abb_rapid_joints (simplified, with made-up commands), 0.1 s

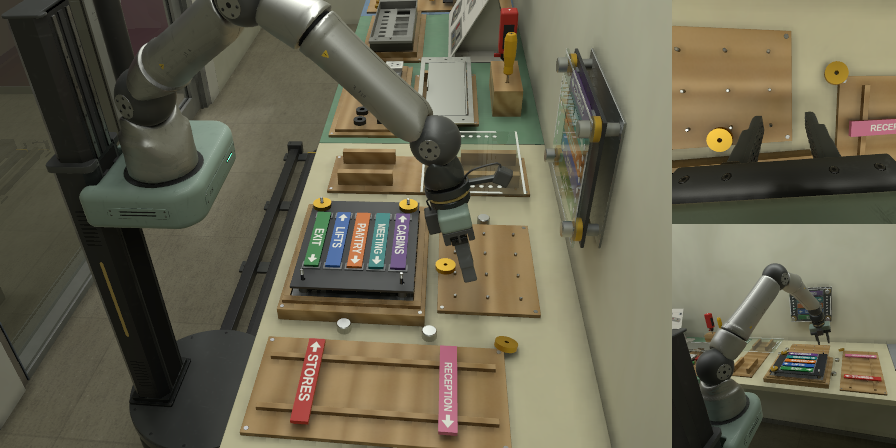R joints 27 47 8 83 -14 34 -17, 656 -264 79, 25 -15 -95, 7 -98 18, 45. Torso joints 538. Base. Camera 606 -1113 786, -15 79 -59, 99 14 -7
MoveAbsJ [27.2,47.1,7.6,82.7,-14.5,34.0,-17.1], v10, fine, tool0;
g_MoveTo 45.5;
Set_torso [538.4];
Set_base [0.0,0.0,0.0];

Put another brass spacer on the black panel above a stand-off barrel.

MoveAbsJ [32.2,54.3,12.1,69.3,-15.0,42.6,-29.2], v600, fine, tool0;
g_MoveTo 47.8;
Set_base [0.0,0.1,0.0];
